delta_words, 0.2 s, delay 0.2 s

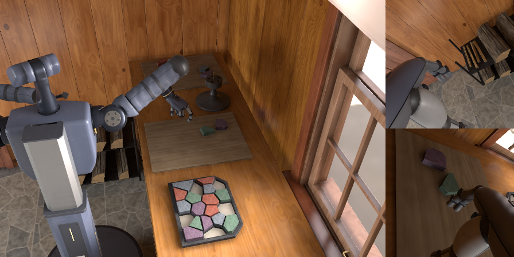R -62 1246 1576, 0 100 0, 92 0 -39, 79, tips 15 0 124, 24 94 125, 6 94 125, -10 40 66, -21 39 60. L -684 1197 1507, 0 100 0, 33 0 -94, 85, tips 15 3 125, 24 -97 125, 6 -97 126, -10 -40 66, -21 -39 59. Base. Camera 2143, 0 64 76, 100 0 0

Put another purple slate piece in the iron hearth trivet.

R right 0 close 1t500500500i500500500m500500500l501500500 L right 0 open 1t500500500i500500500m500500500r500500500l501500499 B622500503
